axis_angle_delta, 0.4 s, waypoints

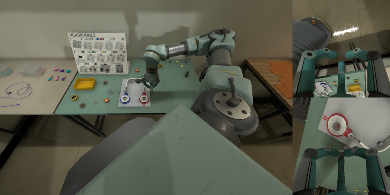R 372 -346 82, -1 0 -100, 77 -64 0, 15, tips 0 -15 132, 14 8 132, -13 7 132. L 314 369 199, 0 0 -100, 43 91 0, 22, tips 0 19 133, 17 -10 132, -17 -9 133. Base. Head -41 55. Camera 78 -47 584, 42 -37 -82, -66 -75 0

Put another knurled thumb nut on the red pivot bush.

right position: 3.5 2.4 -0.7; rotation: 0.00 -0.01 1.00 37.7; gripper: 0.0; thumb: 0.0 0.5 -0.3; index: -0.8 -0.5 -0.5; middle: 0.7 -0.3 -0.5
left position: 0.0 0.0 0.0; gripper: 2.2; thumb: 0.0 -0.1 0.0; index: 0.0 0.0 0.0; middle: 0.0 0.0 0.0
base: 0.0 0.0 0.0
head: 0.1 0.0
